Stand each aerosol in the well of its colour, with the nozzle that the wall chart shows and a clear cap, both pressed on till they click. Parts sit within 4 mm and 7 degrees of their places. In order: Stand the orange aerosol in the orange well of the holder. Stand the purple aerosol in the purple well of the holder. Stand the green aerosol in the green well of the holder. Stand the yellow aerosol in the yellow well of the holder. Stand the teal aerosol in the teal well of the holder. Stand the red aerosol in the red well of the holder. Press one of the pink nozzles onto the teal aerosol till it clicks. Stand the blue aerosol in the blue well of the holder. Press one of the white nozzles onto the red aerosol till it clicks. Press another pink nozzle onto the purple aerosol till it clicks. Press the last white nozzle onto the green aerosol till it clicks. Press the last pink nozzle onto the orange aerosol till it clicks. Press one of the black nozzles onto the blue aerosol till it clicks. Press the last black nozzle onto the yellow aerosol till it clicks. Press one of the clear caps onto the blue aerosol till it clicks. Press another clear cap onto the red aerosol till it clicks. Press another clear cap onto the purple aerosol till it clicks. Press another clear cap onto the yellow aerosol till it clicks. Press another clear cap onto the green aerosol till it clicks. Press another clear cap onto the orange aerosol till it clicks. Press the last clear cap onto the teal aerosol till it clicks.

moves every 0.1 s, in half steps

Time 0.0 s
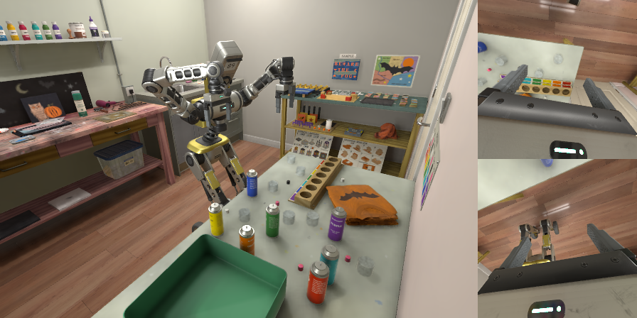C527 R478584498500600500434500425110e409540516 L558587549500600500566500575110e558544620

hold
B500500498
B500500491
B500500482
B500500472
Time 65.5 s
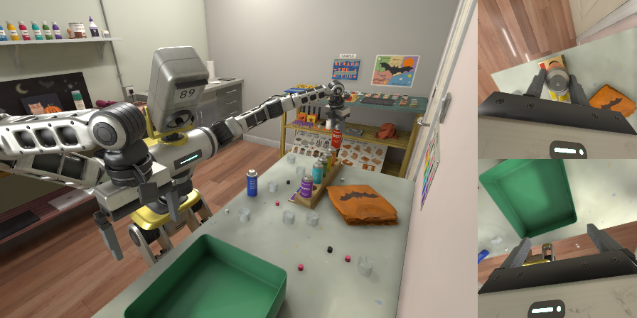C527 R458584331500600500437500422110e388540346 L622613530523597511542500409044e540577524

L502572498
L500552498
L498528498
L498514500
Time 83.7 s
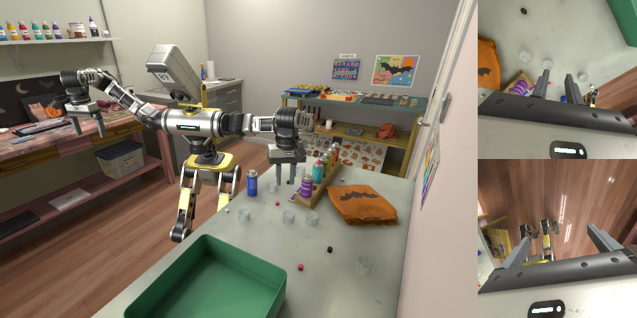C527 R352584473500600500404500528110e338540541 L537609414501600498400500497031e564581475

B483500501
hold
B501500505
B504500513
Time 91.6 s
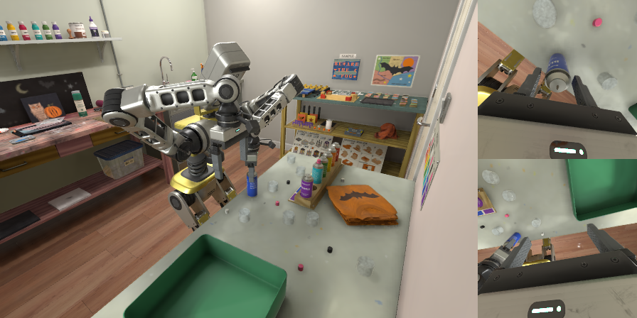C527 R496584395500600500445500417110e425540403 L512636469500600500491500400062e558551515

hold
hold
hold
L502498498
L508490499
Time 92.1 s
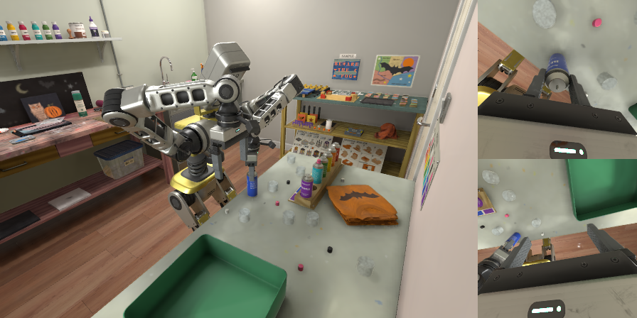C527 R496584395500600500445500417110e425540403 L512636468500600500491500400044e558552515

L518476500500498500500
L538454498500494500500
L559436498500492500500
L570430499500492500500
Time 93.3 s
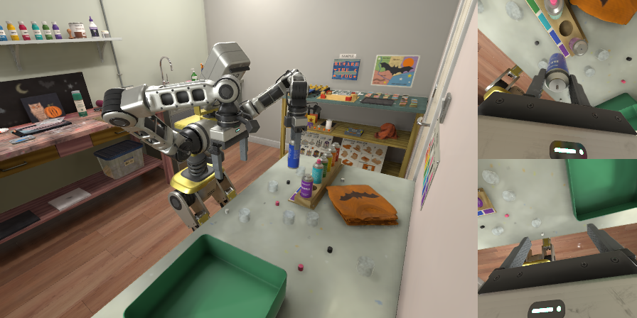C527 R496584395500600500445500417110e425540403 L557600467499600500509500400044e564549539

L589476499500490498500
L579496498500490498500
L563518496500492500500
L544546498500494500500
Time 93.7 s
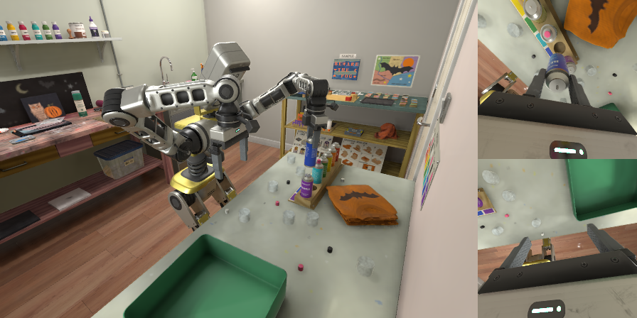C527 R496584395500600500445500417110e425540403 L573601467499600500516500401044e566552538

L528568499
L514580499
L504582500e514524501
L498566500
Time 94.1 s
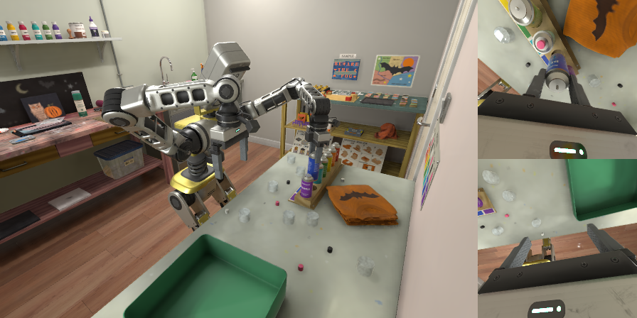C527 R496584395500600500445500417110e425540403 L576618467499600500516500401044e569558539

L498546500
L500526500
L500514500
hold
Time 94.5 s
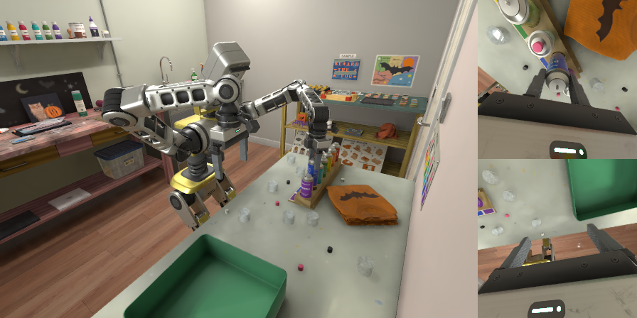C527 R496584395500600500445500417110e425540403 L576624467499600500516500401044e571561538

hold
hold
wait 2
L498508498
L498520496498500498500
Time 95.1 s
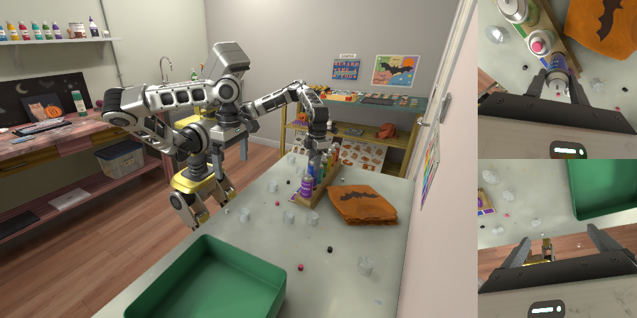C527 R496584395500600500445500417110e425540403 L575625467500600500517500401044e571561538

L498536498
L500544500
L500542500
L500530500
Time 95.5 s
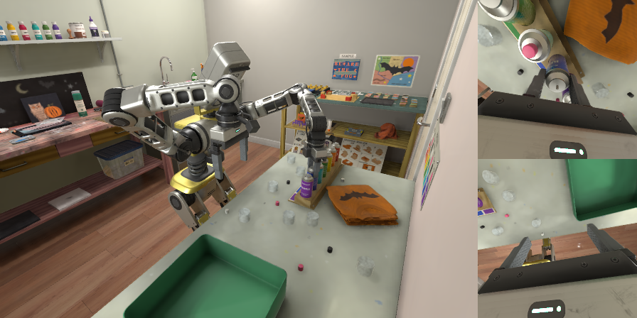C527 R496584395500600500445500417110e424540403 L575634466500600500516499401044e572565537

L500514500
hold
hold
L500502500500500500518
hold
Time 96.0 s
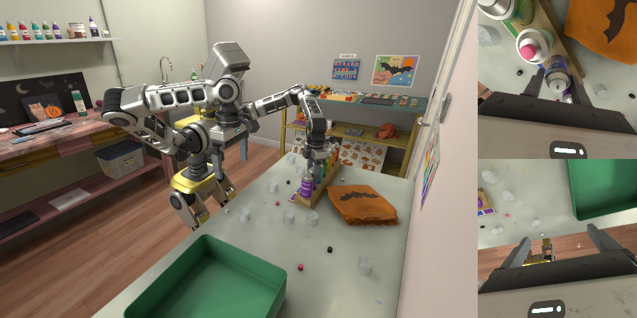C527 R496584395500600500445500417110e424540403 L575635466500600500516500401063e572565537

hold
hold
L500496500
L500476500
L500452500
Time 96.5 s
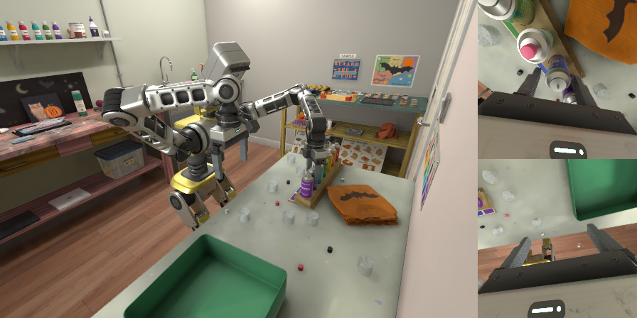C527 R496584395500600500445500417110e424540403 L575633466500600500516500401062e572565537

L500428500
L500420500
L500446500e496492502
L500482500e510524501
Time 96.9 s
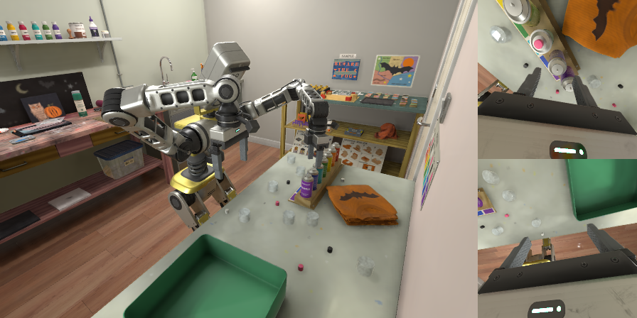C527 R495584395500600500445500417110e425540403 L575619466501600499516499401062e570560539

Le518542500
Le518546502
Le514544497
L496502500500500500469e513542495
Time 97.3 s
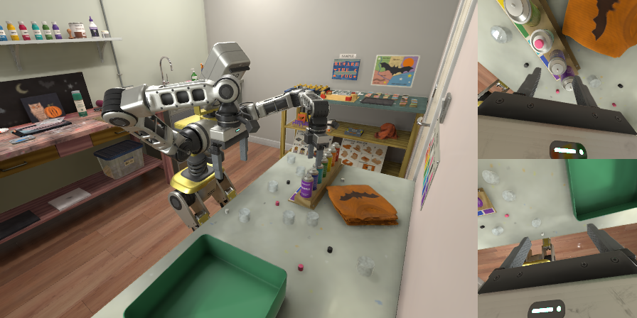C527 R496584395500600500445500417110e425540403 L575619466500600500516499401062e574569538

L475502491500502500500e505524486
L445504485500504500500e498504478
L418510476500506500500e495498469
L404516470500508500500
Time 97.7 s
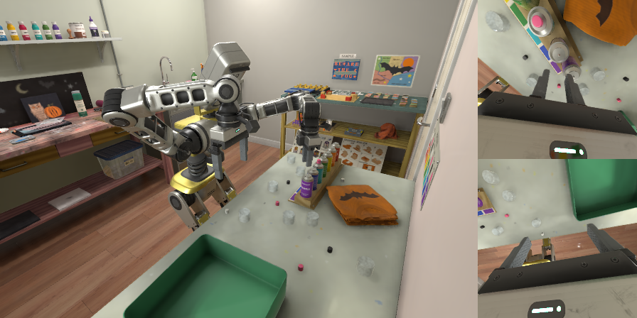C527 R496584395500600500445500417110e425540403 L565620463500600499514499401031e574572534

L400522470500508500500
L400522470500508500500
L400524470500508500500
L398526470500510500500
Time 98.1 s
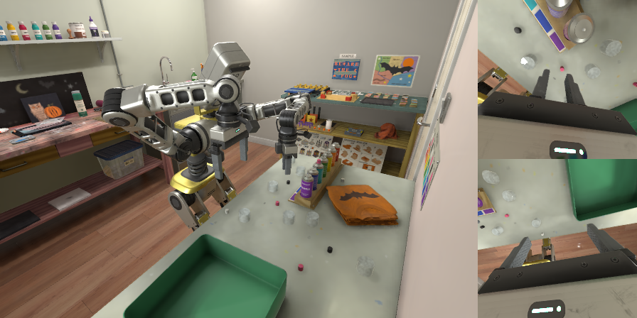C527 R496584395500600500445500417110e425540403 L543625456501600500508500400031e571572523

L400526470500510502500
L400528470500508502500
L400528470500508500500
L402530470500508500500
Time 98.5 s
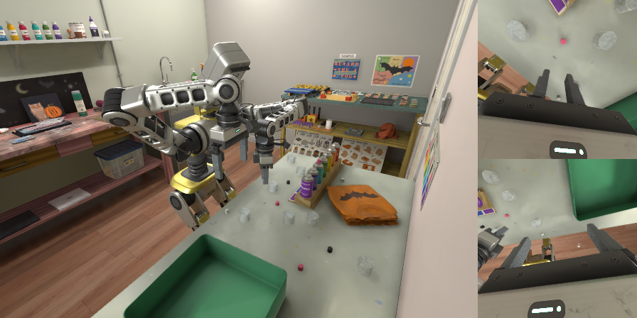C527 R496584395500600500445500417110e425540403 L521631450501600500501500400031e564573507

L402532470500508502500
L402532470500508502500
L404534470500508500500
L406538473500508500500
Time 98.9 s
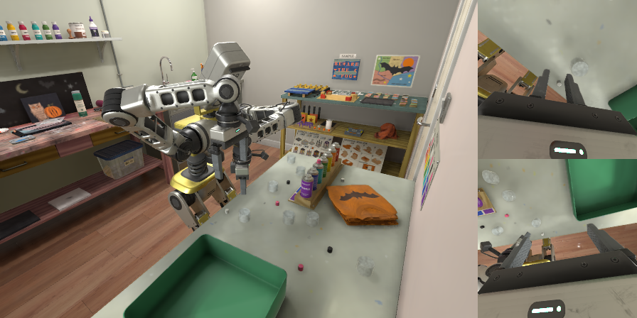C527 R496584395500600500445500417110e425540403 L500638443501600500495500400031e552576492

L418540476498506500500
L434540479498506500500
L459532488
L482524494
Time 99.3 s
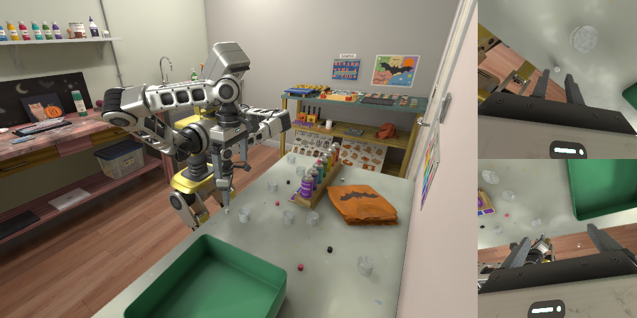C527 R496584395500600500445500417110e425540403 L486645439501600500491500400031e541580483

L498516500
L500510500
L500504500
L500502500
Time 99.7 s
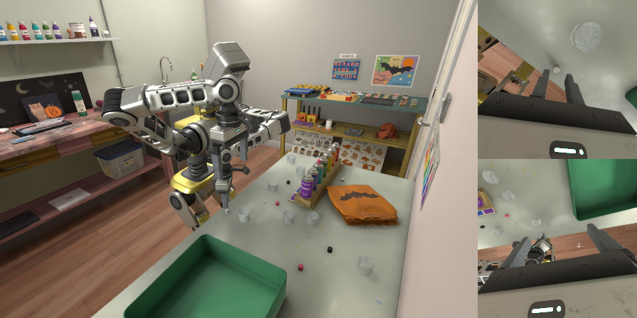C527 R496584395500600500445500417110e425540403 L485648439501600500491500400031e541581483

hold
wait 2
L496508502500500502500
L492520501502502502500
L494534501
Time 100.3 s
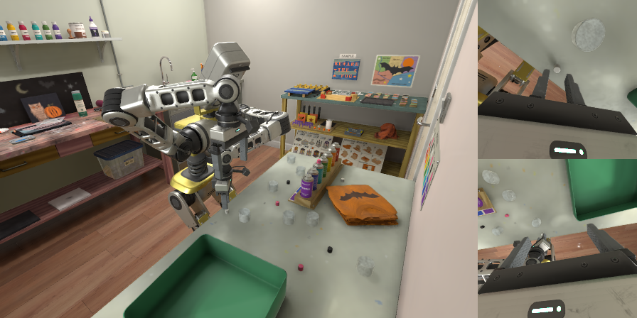C527 R496584395500600500445500417110e425540403 L484651439500600500490500400031e540582482

L496542500
L498532500
L500518500
hold
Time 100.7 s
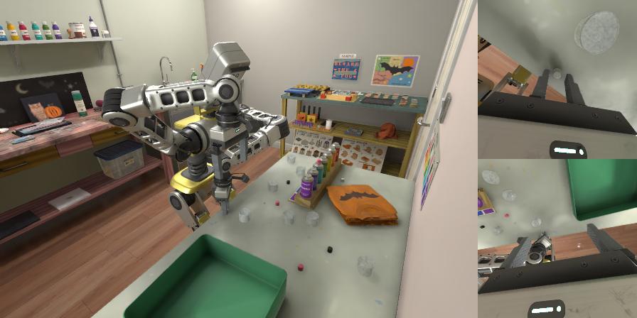C527 R496584395500600500445500417110e425540403 L484657439500600500490500401031e540586481

L500502500
L500500500500500500469
hold
hold
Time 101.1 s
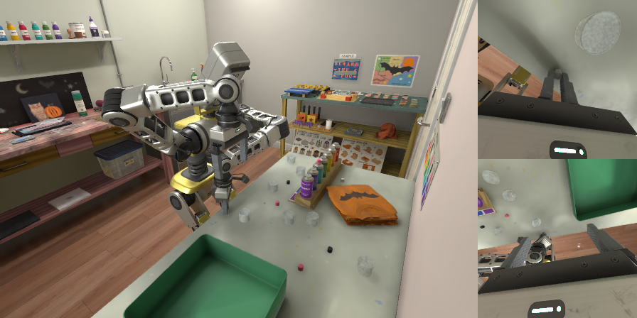C527 R496584395500600500445500417110e425540403 L484658439500600500490500401014e540586481

hold
L500498500
L504490502
L513480509
L538466524
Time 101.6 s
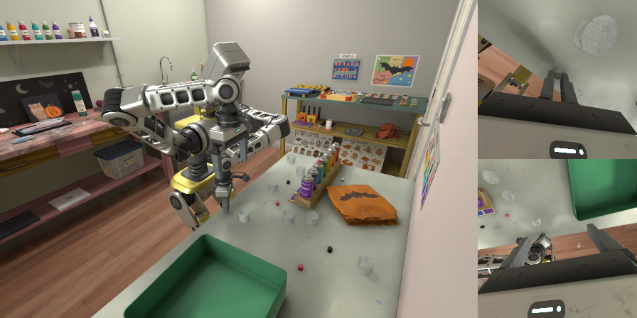C527 R495584395500600500445500417110e425540403 L485655440500600500490500401014e541584482

L563456538
L575456550
L581460554
L583464554
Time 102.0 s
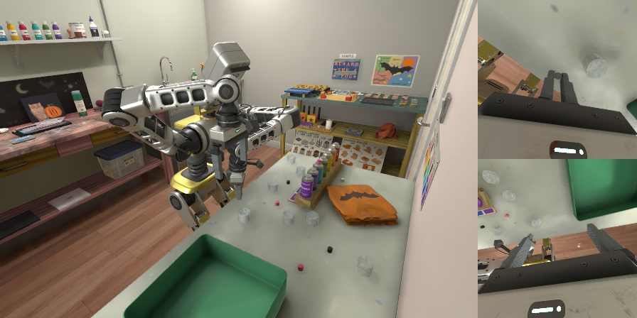C527 R496584395500600500445500417110e424540403 L500646450500600500490500401014e555578495

L585468555
L585470555
L585470555
L587472555
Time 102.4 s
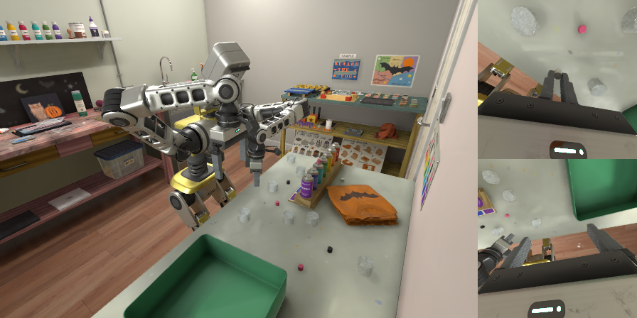C527 R496584395500600500445500417110e424540403 L519639462500600500490500401014e568575514

L587474557
L585476557
L585476555500500500500
L587476555
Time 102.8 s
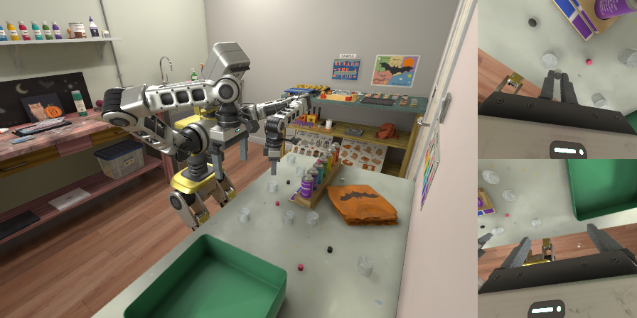C527 R496584395500600500445500417110e424540403 L537634474499600500490500401014e575574536

L587476557
L587478557
L587478555
L587480555
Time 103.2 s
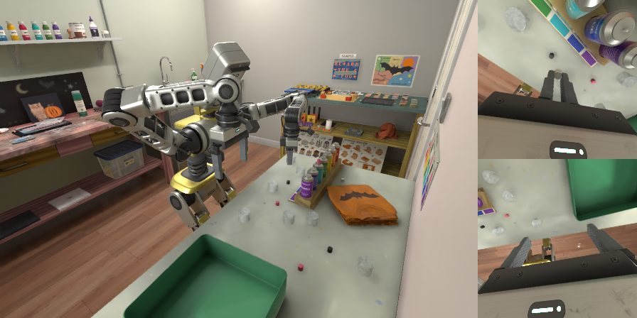C527 R496584395500600500445500417110e424540403 L554629485499600500490500401014e575576556

L587480557
L587480557
L587480557
L587482557e483502547
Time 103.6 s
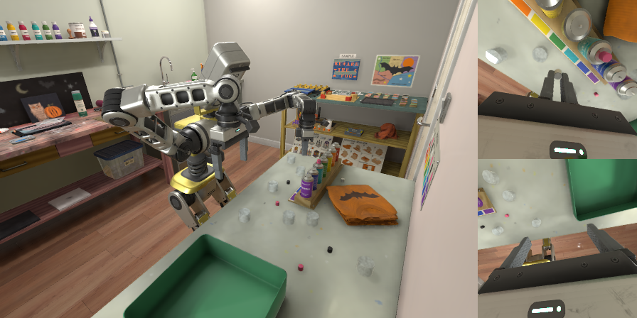C527 R496584395500600500445500417110e424540403 L575624499499600500490500401014e572579571

L587482557e484498539
L587482557
L587484555
L589486557
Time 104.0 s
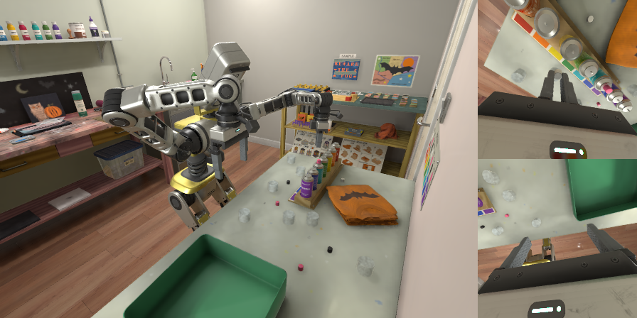C527 R496584395500600500445500417110e425540403 L594621512499600500490500401014e569579578

L589488557
L587490557
L585494555
L574500547
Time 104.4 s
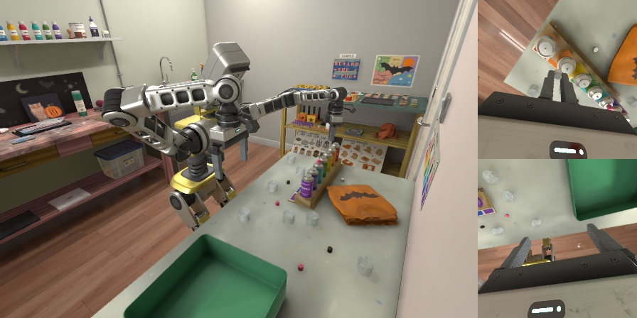C527 R496584395500600500445500417110e425540403 L613618524499600500490500401014e569580579

L559506538
L534510521
L514512505
L502512498
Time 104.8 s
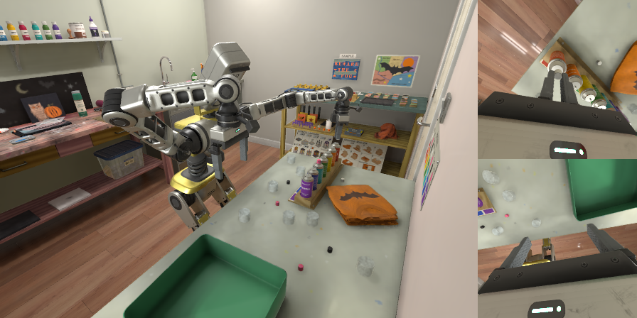C527 R496584395500600500445500417110e425540403 L621620530499600500490500401014e570580577

L500510498
L500506500
hold
hold
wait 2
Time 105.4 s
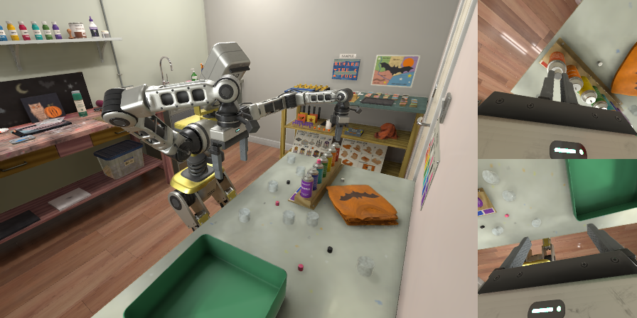C527 R496584395500600500445500417110e425540403 L622622530499600500490500401014e570581577

L492502501
L486504503500498498500
L490506503
L496508502
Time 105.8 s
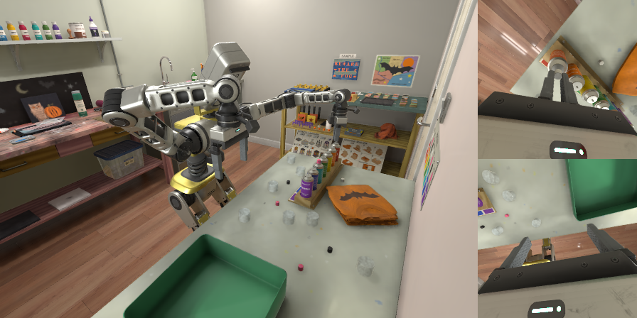C527 R495584395500600500445500417110e425540403 L620622530501600500491500400014e569582580

L500516500
L500524500
L500530500
L500538502
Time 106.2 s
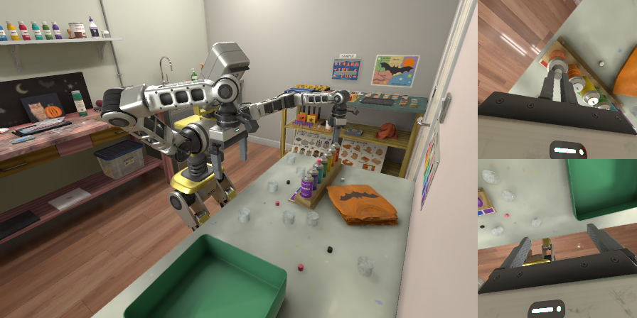C527 R495584395500600500445500417110e425540403 L620624530502600500491500400014e569582580

L500544502
L500548502
L500550502
L500554504
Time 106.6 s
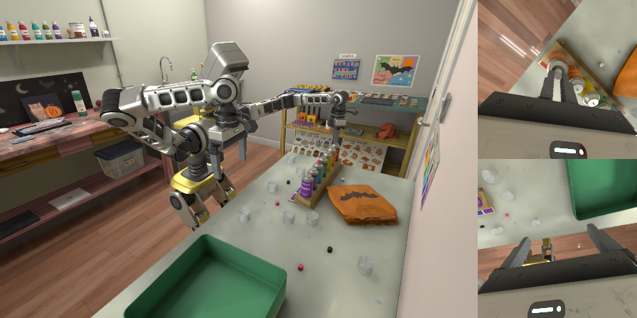C527 R495584395500600500445500417110e425540403 L620625530503600499491500400014e569583580

hold
hold
hold
L500526502e500496498
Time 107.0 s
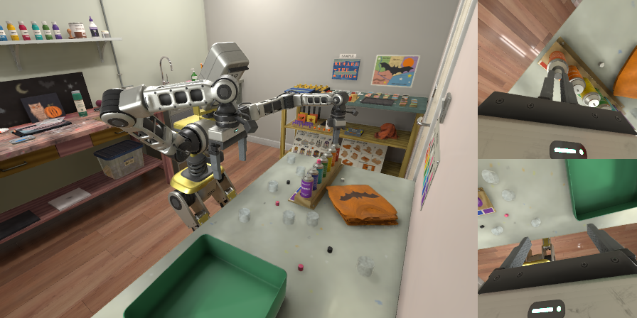C527 R495584395500600500445500417110e425540403 L620625530503600499491499400014e569583581

L500506502501502508517
L500502502
L498500500500500502500
L498496500
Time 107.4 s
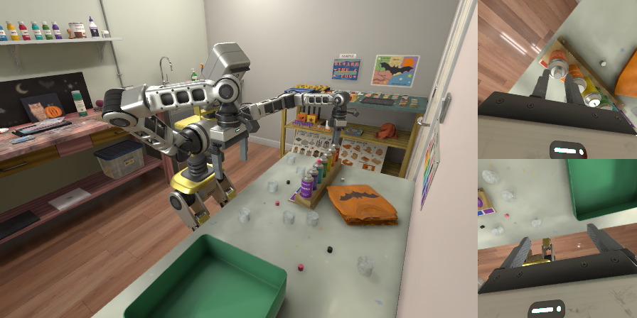C527 R495584395500600500445500417110e425540403 L619626530500600500490500400031e569582580

L500496500
L502486500
L500470500
L497456506
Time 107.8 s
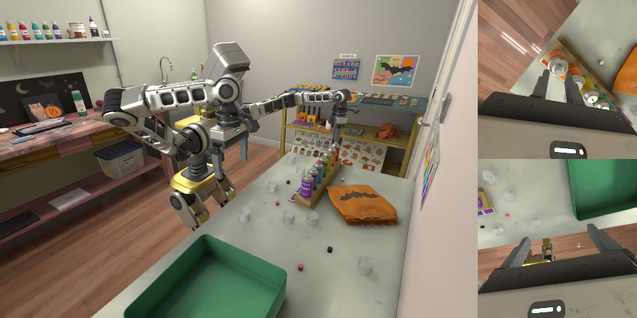C527 R496584395500600500445500417110e425540403 L619621530500600500491500400031e569581580

L497450510
L494458516
L492472521
L494486520502498500500
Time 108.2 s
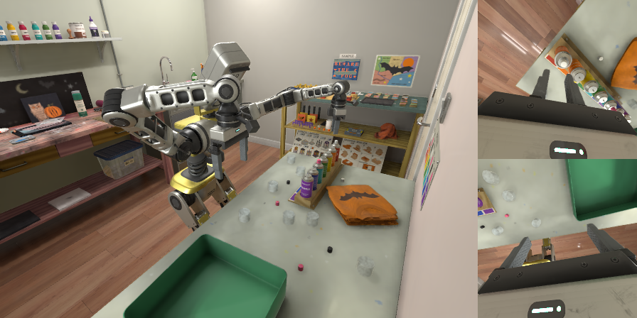C527 R496584395500600500445500417110e425540403 L618613534500600500491500400031e568579581

L497494514
L497498508
hold
hold
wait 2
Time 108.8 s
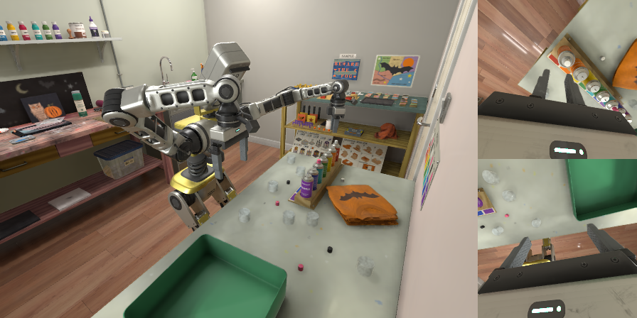C527 R496584395500600500445500417110e425540403 L618612535500600500491500400031e567579582

R498498496500502498500
R495496489500506496500
R490492483501508494500
R484488476501512492500
